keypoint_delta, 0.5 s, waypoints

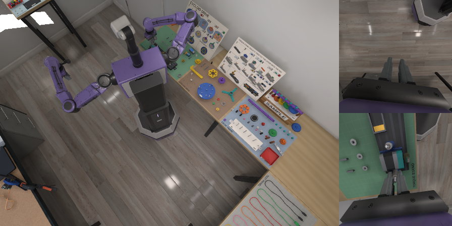R -201 1302 1082, 0 100 0, -74 0 -67, 13. L -851 1246 717, 0 100 0, 51 0 -86, 21. Base. Camera 1374, -3 95 31, 100 4 0

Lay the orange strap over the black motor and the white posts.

R500503501511500509488500489 L500500500 B500500500
